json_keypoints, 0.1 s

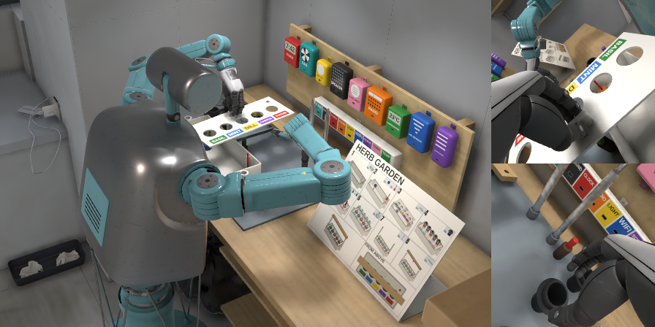R 563 -63 95, 0 0 -100, 97 26 0, 58, tips 15 10 125, 24 83 126, 6 83 125. L 443 233 186, -2 -10 -99, -5 99 -10, 5, tips 17 -37 123, 23 -57 125, 7 -56 125. Base. Camera -426 -1315 1193, 42 71 -57, 86 -50 1
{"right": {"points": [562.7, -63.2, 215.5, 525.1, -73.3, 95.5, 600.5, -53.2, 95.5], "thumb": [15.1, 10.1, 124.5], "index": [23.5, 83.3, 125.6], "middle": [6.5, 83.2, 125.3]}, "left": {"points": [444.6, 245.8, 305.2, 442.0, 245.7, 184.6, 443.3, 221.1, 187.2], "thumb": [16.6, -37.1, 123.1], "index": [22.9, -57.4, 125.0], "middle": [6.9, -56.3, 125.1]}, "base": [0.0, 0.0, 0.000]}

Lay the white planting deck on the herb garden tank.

{"right": {"points": [562.3, -63.3, 215.9, 524.6, -73.4, 95.9, 600.3, -53.2, 96.0], "thumb": [15.2, 9.9, 124.5], "index": [23.6, 82.7, 125.6], "middle": [6.5, 83.0, 125.3]}, "left": {"points": [443.1, 245.0, 306.4, 440.2, 242.9, 186.0, 438.1, 223.1, 188.1], "thumb": [23.2, -82.1, 92.5], "index": [18.4, -32.6, 112.1], "middle": [3.7, -31.0, 108.8]}, "base": [-0.1, 0.2, 0.000]}
